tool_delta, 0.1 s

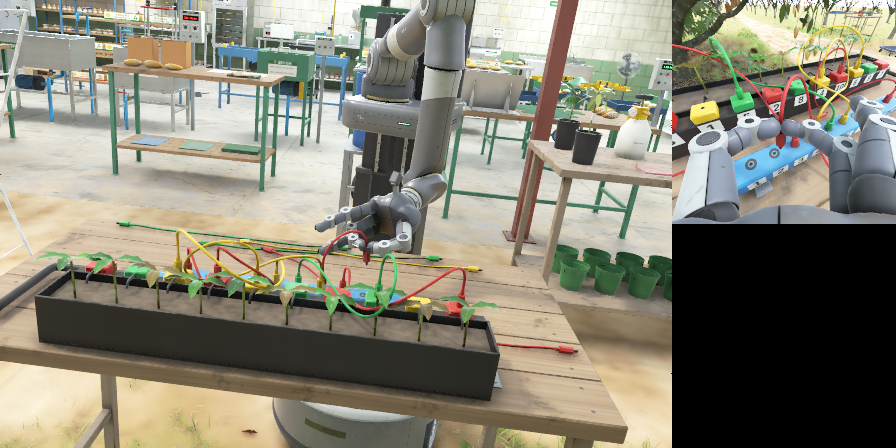R 93 435 1072, -52 30 -80, -83 3 55, 0, tips 0 -17 158, 30 94 176, 0 6 160, -30 96 176. Base. Camera 572, 3 34 94, 100 -9 0

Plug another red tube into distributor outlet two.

R475501519499509497500t500508495i500500500m500487492r500500500
